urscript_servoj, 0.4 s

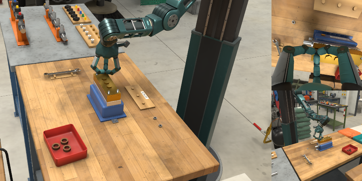R joints 20 41 55 -40 -115 -68, 500 -232 119, -2 -5 -100, 79 60 -5, 8, tips 0 -13 136, 10 6 136, -11 6 135. Torso joints 837. Base. Camera 1417 469 807, -72 -43 -55, -56 82 9
servoj([0.3537, 0.7091, 0.9608, -0.6974, -2.0006, -1.1864])
rq_move(241)
set_thumb([0.000, -0.013, 0.136])
set_index([0.010, 0.006, 0.136])
set_middle([-0.011, 0.006, 0.135])
set_torso([0.837])
set_base([0.000, 0.000, 0.0000])

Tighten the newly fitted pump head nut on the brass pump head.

servoj([0.3348, 0.5298, 1.2901, -0.7554, -1.7304, -1.7145])
rq_move(230)
set_thumb([0.000, -0.016, 0.136])
set_index([0.012, 0.007, 0.135])
set_middle([-0.014, 0.008, 0.135])
set_base([0.000, 0.000, -0.0001])
